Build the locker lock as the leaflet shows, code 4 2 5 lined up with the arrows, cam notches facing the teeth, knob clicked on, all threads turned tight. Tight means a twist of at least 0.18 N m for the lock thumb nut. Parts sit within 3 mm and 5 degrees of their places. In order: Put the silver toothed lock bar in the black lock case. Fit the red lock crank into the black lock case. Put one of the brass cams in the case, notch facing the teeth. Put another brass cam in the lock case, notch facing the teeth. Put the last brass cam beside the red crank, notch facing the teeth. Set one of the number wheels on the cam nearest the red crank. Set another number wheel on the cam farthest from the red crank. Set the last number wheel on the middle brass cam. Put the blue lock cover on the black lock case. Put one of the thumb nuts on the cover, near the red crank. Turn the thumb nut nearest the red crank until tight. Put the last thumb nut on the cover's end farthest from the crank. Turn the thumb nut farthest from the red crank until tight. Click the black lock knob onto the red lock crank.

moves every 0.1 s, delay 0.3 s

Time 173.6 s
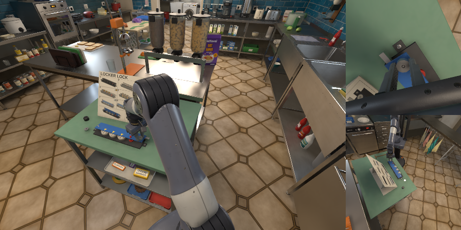C542 R456663385500600500431500428025e492553328

R502500499499552500500
R502500499500553500500
R502500499500552500500
R502500499500552500500
R502500499500552500500
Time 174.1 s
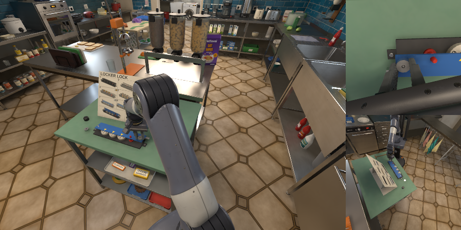C542 R456664385500600500402500517025e492554329

R502500499499551500500
R502500499499552500500
R502500499500552500500
R502500499500552500500
R502500499500551500500
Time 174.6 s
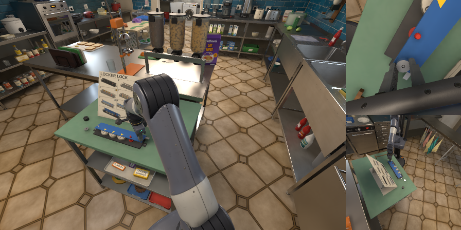C542 R456664385500600500460500592025e492553329

R502500499500551500500
R502500499499549500500
R502500499500530500500
R502500499500510500500
hold
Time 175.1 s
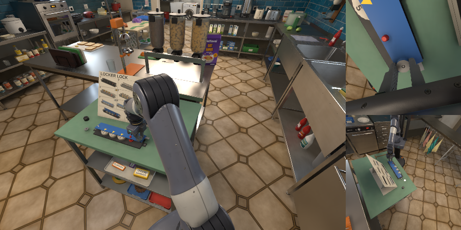C542 R456664385500600500554500584025e492553328

hold
R502500499500500500510
R502500499500500500509
hold
R501499500500499500500
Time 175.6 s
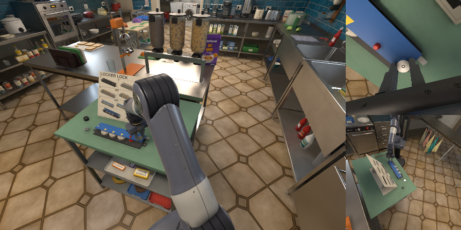C542 R456664385500600500575500567025e492553328

R501499500500496500500
R501499499500478500500
R500499499500459500500
R500499499500450500500
R501499500500448500500
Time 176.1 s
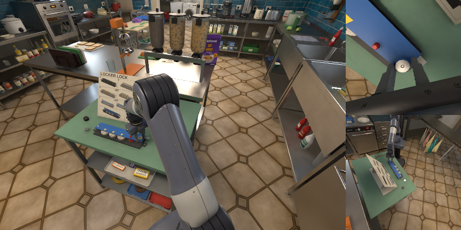C542 R456664385500600500573500568034e492553328

R501499500500447500500
R501499499500448500500
R501499499500449500500
R501499499500449500500
R501499500500449500500
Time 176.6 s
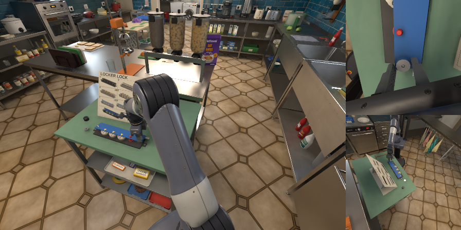C542 R456664385500600500492500600034e492554329

R501499499500448500500
R501499499500449500500
R501499499500448500500
R501499500500448500500
R501499500500448500500
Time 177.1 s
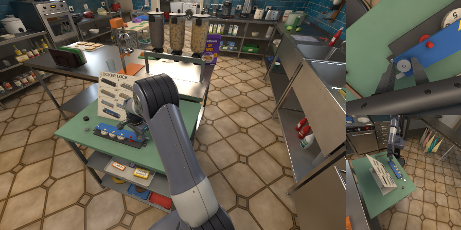C542 R456664385500600500413500550034e492553328

R501500499500448500500
R500500499500448500500
R500499499500449500500
R501499500500448500500
R501499500500448500500
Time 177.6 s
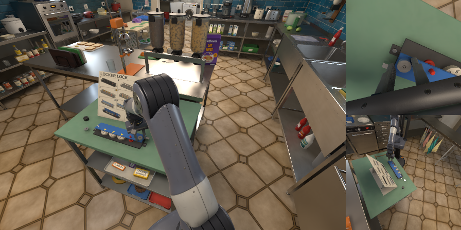C542 R456664385501600500411500455034e492553328

R501499500500448500500
R501499499500449500500
R501499499500448500500
R501499499500448500500
R501499500500452500500
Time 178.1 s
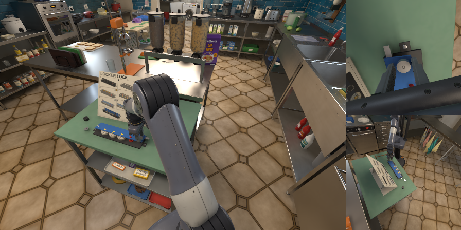C542 R456664385501600500487500401034e492554328

R501499500500471500500
R501499499500489500500
hold
hold
R501500500500501500487
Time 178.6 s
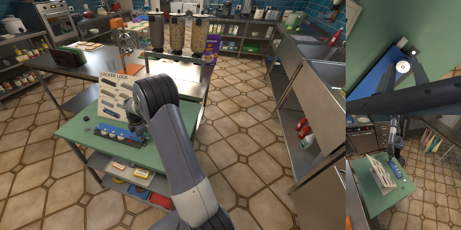C542 R456663385501600500566499425034e492553328

hold
hold
R501499498500500500500
R501499498500504500500
R501499498500522500495
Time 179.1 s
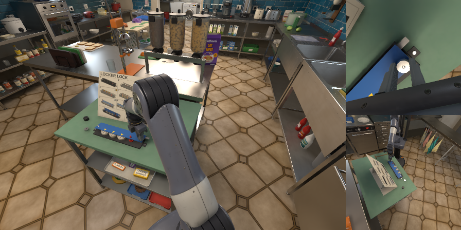C542 R456664385501600500567499426025e492554328

R501499498500541500500
R501499498500550500500
R501499499500551500500
R501499499500552500500
R501499499500552500500
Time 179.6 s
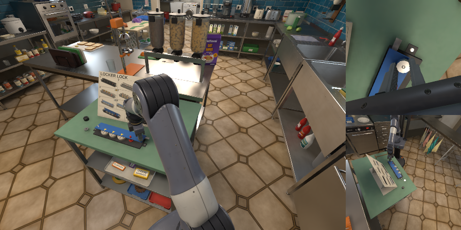C542 R456664385501600500540500408025e492554328

R501499499500553500500
R501499499500552500500
R501499499500551500500
R501499500500553500500
R502499500500551500500
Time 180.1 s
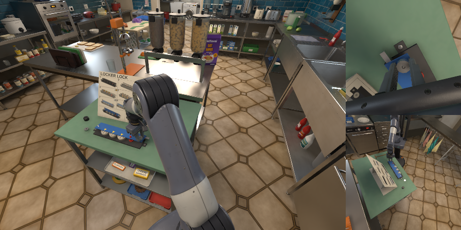C542 R456664385501600500438500421025e492554329

R502499500500551500500
R502499500500552500500
R502499500500553500500
R502499500500552500500
R502499500500552500500
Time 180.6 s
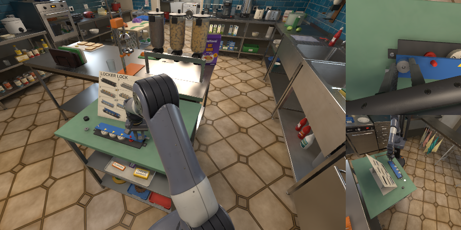C542 R456664384500600499400500508025e492554329

R503499500500552500500
R503499500500552500500
R503499500500551500500
R503499499500551500500
R503499499500552500500
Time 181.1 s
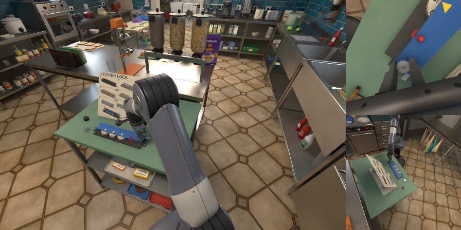C542 R456664385500600500452500588025e492553329

R503499499500552499500
R503499499499553499500
R503499499499549500500
R503499498500529500500
R503499498500510500500
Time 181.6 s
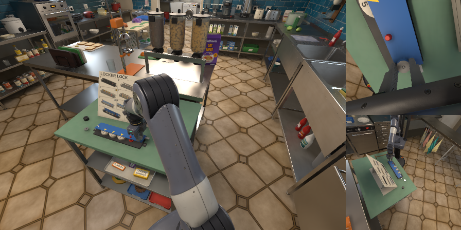C542 R456664385500600501536500593025e492553328

hold
hold
R503499498499499499510
R503499498499499499509
R502499499500500500500
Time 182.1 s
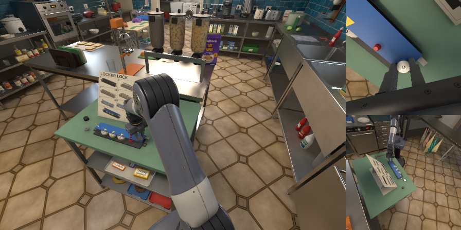C542 R456664385499600501575500566025e492553328

R501500500
R500500500500496500500
R500499500500478500500
R501499499500459500500
R501499499500449500500
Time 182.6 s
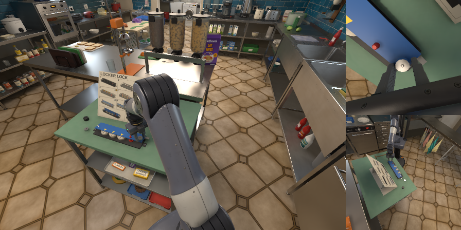C542 R456664385500600500574500567034e492553328

R501499499500449500500
R501499499500448500500
R501499499500449501500
R501500500500448501500
R501500500500448500500
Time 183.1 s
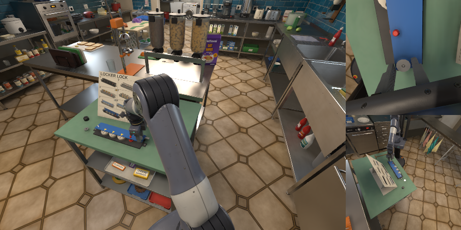C542 R456664385500600500503500600034e492553328

R501499500500448500500
R501499499500449500500
R501499499500448500500
R501499499500449500500
R501499500500449500500
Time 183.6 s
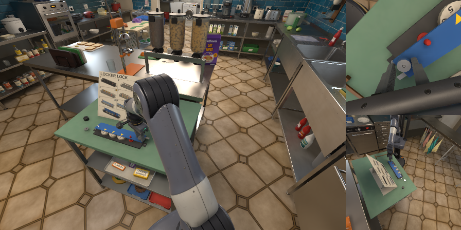C542 R456664385500600499418500558034e492554329

R501499500500449500500
R500500499500448500500
R500500499500447500500
R501499499500448500500
R501499499500448501500
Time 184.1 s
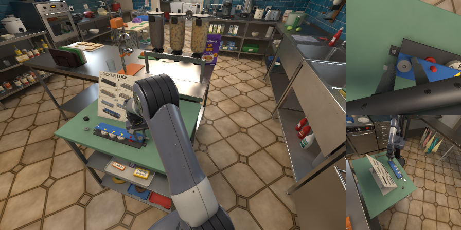C542 R456664385501600499406500465034e492554329

R501499499500449501500
R501499500500449500500
R501499500501448500500
R501499499500448500500
R501499499500449500500
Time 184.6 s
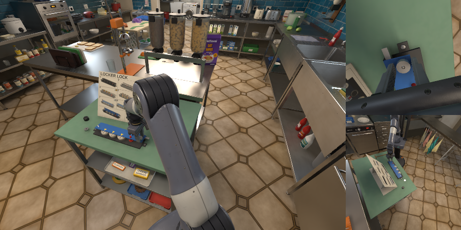C542 R456664384500600499477500403034e492554329

R501500500500449500500
R501499500500449500500
R501499499500449500500
R501499499500448501500
R500499499500451501500
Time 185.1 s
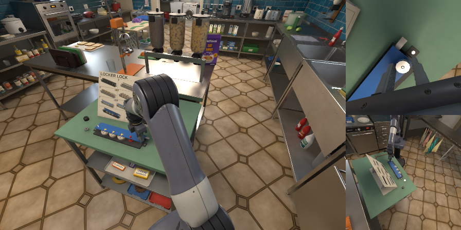C542 R456664385501600500568499427034e492554329

R501499500501470500500
hold
R501500499500499500500
hold
R501499500500500500487
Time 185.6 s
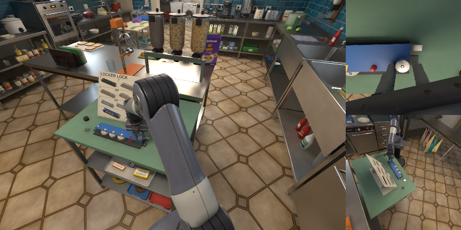C542 R456664385500600500600500493034e492553328

hold
hold
R502499499
R502499499500504500500
R502499499500522500495
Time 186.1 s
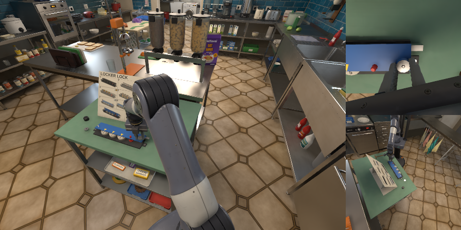C542 R456664385500600500600500495025e492554328

R502500499500541500500
R502500499500550500500
R502500499500552500500
R502500499500554500500
R502500499500553500500
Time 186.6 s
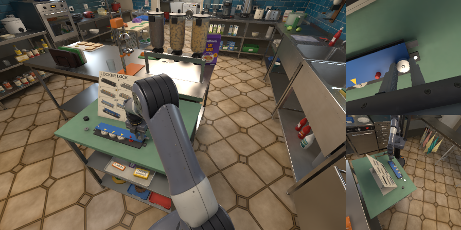C542 R456664385500600500590500455025e492554328

R502500499500552500500
R502500499500553500500
R502500499500553500500
R502500499500552500500
R502500499500552500500
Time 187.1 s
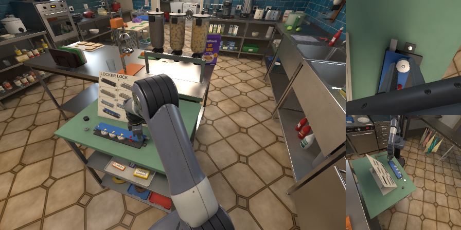C542 R456664385501600500512500401025e491554329

R502500499500553500500
R502500499500551500500
R502500499500552500500
R502500499500553500500
R502500499500553500500
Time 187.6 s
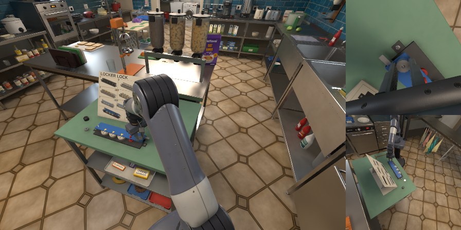C542 R456664385500600500424500435025e491554329

R502500499500553500500
R502500499500553500500
R502500499500553500500
R502500499500552500500
R502500499500551500500
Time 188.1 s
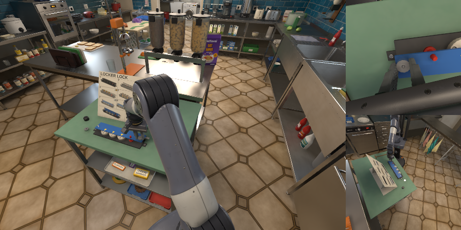C542 R456664385500600500404500527025e492554329

R502500499500551500500
R502500499500552500500
R502500499500553500500
R502500499500553500500
R502500499500552500500
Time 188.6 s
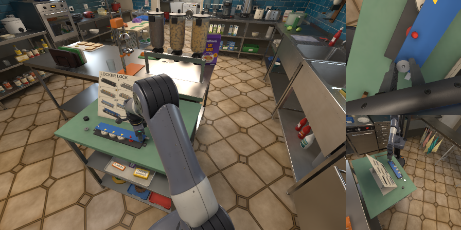C542 R456664385500600500468500595025e492554329

R502500499500552500500
R502500499500549500500
R502500499500531500500
hold
hold
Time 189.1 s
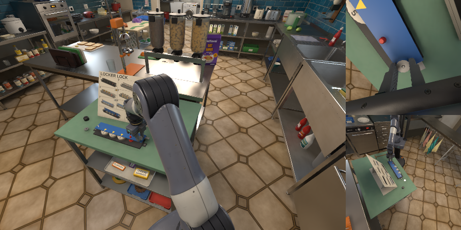C542 R456664385500600500561500579025e492554329

hold
R502500499500500500510
R502500499500500500509
hold
hold
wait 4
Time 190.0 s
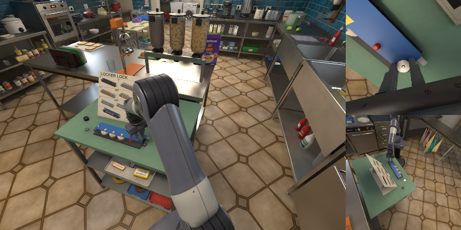C542 R456664385500600500574500567028e492554329

R501499499500489500500
R501499499500468500500
R501499500500453500500
R501499500500448500500
R501500499500448500500
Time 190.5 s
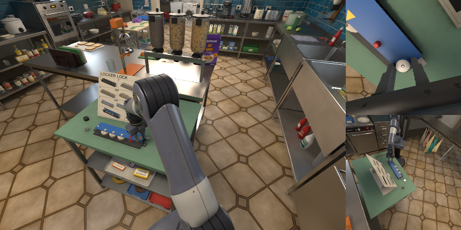C542 R456664385500600500565500576034e492554329

R501499499500448501500
R501499499500449501500
R501499500500448500500
R501500500500448500500
R500500499500448500500
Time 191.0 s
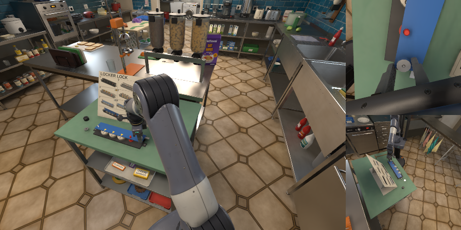C542 R456664385500600500474500597034e492554329

R501499499500449500500
R501499499500449500500
R501499500500448500500
R501499500500448501500
R501499499500448501500
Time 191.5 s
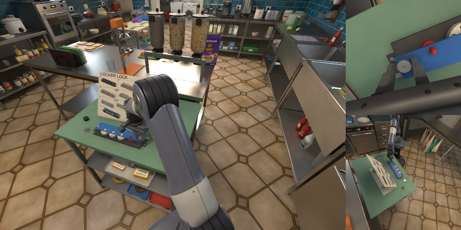C542 R456664385500600499405501531034e492554329

R501499499500449500500
R501499499501449500500
R501499500500449500500
R501499500500449500500
R500500499500449500500
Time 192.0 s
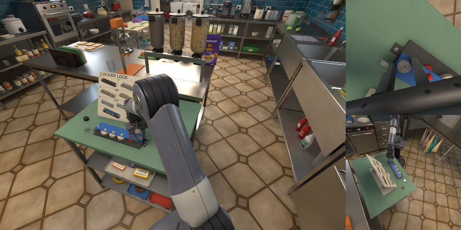C542 R456664385500600499416500446034e492554329

R501499499500449500500
R501499499500448500500
R501499500500448500500
R501500500500448500500
R501500499500461501500
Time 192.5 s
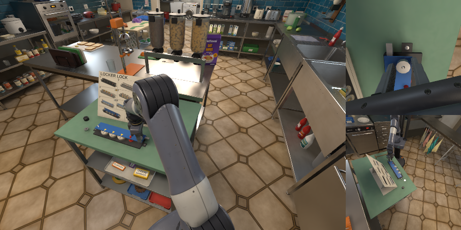C542 R456664385501600500507499400034e491554329

R501499499500481501500
R501499500501495500500
hold
R500499499
R500499499500500500487
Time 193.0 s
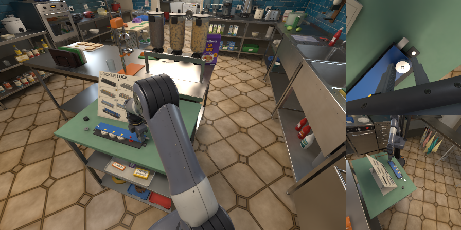C542 R456664385500600500567500426034e492554329

R501499499
hold
hold
R502499499500513500500
R502499499500535500495
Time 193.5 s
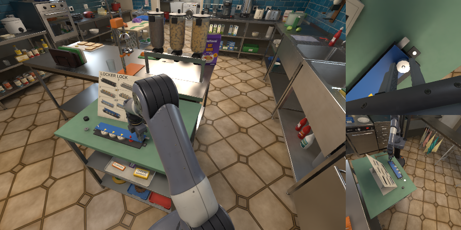C542 R456664385501600500567500426025e492554329

R502499499500549500500
R502499499500554500500
R502499499500556500500
R502499499500556500500
R502499499500555500500
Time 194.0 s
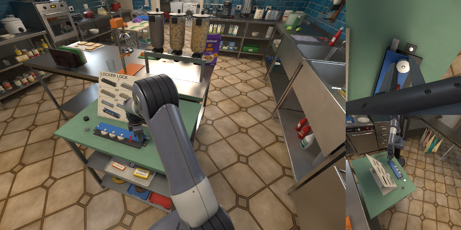C542 R456664385501600500530500405025e492554329

R502500499500556500500
R502500499500555500500
R502500499500555500500
R502500499500555500500
R502500499500555500500
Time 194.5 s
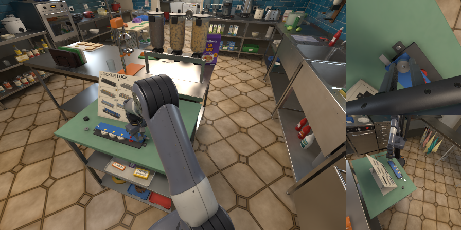C542 R456664385501600500426500433025e491554329

R502500499500555500500
R502500499500556500500
R502500499500556500500
R502500499500556500500
R503500499500555500500
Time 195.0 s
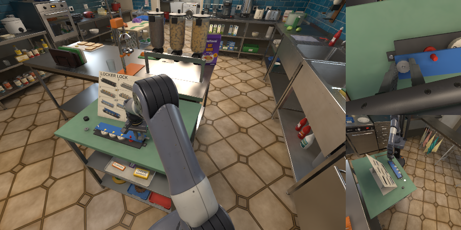C542 R456664385500600500404500528025e491554329

R503500499500555500500
R503500499500556500500
R503500499500556500500
R503500499500556500500
R503500499500556500500
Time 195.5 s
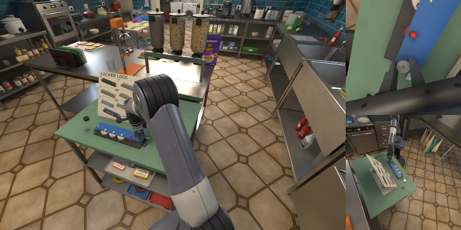C542 R456664385500600500465500594025e492554329

R503500499500544500500
R501500499500521500500
hold
R501500500500502500493
R501500500500501500500
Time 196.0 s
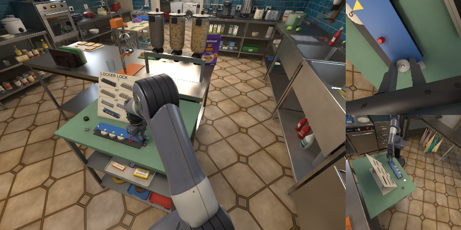C542 R456664385500600500557500582027e492554329

hold
hold
hold
R501500500500500500510
R501500500500500500508
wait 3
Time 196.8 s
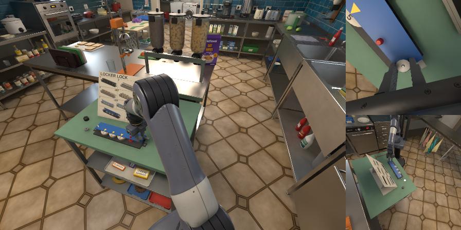C542 R456664385500600500561500579028e492554329

hold
R501490499
R499482498500500500516
R493479492501496502500
R485479485503492504500
R478486478504488504500
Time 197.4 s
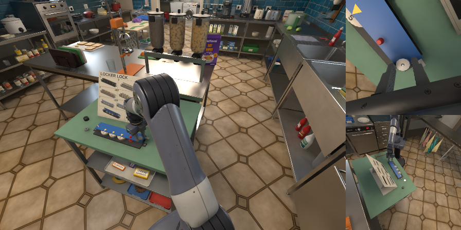C542 R456662385500600500561500579034e492553328

R474493474505485505500
R472496472506484506500
R472496472506484506500
R471497472506484505500
R471496472507484505500
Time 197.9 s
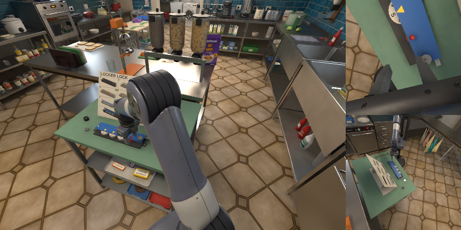C542 R445655374492599506544498590050e492547319

R472496472507485505500
R473496473507485505500
R475496475507486504500
R477496477507487503500
R483498483505491502500
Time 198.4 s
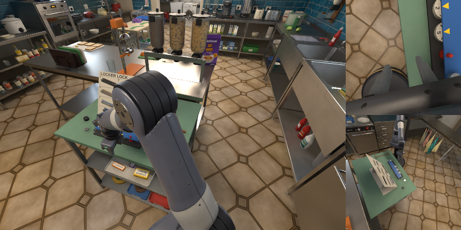C542 R429653359479597515516488598050e490542308

R489498489504491501500
R496498495507478497500
R500499498511464493500
R501500500513457492500
R501500500513457491500
